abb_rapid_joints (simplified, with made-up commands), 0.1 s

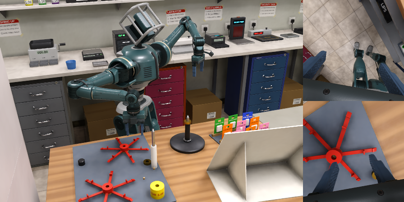R joints 88 103 -93 126 -92 86 80, 280 -434 116, -1 0 -100, 84 54 -1, 64. L joints -20 126 32 129 -59 75 -129, 328 257 244, 0 0 -100, 0 -100 0, 110. Torso joints 486. Base. Camera 1074 -1482 907, -49 76 -42, 85 53 -3
T_ROB_R: MoveAbsJ [88.0,103.1,-92.8,126.4,-92.2,86.2,80.5], v10, fine, tool0;
T_ROB_R: g_MoveTo 64.2;
T_ROB_L: MoveAbsJ [-19.6,126.2,31.6,129.0,-58.5,74.7,-129.1], v10, fine, tool0;
T_ROB_L: g_MoveTo 110.0;
Set_torso [486.0];
Set_base [0.0,0.0,0.0];

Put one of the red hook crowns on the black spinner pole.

T_ROB_R: MoveAbsJ [89.1,111.6,-98.0,127.3,-94.9,83.2,67.3], v400, fine, tool0;
T_ROB_L: MoveAbsJ [-19.7,126.5,31.0,129.2,-58.8,74.0,-129.2], v30, fine, tool0;
Set_torso [489.3];
Set_base [0.1,0.1,0.0];
